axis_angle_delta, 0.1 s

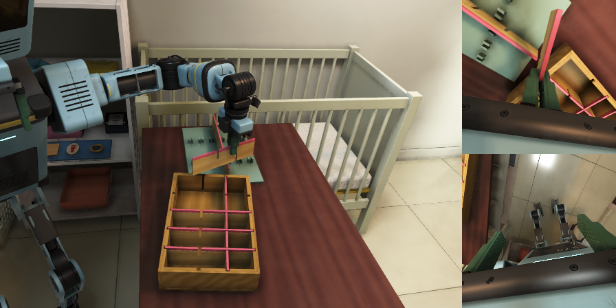R 365 21 404, 0 0 -100, 0 -100 0, 110. L 380 597 146, -1 -1 -100, 99 -14 -1, 4. Base. Camera 1026 -36 772, -58 57 -58, 66 75 7

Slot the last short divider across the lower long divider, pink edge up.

right position: 0.0 0.0 0.0
left position: 2.4 -3.5 0.0; rotation: -0.06 0.00 -1.00 9.2; gripper: 0.0
base: 0.0 0.0 0.0
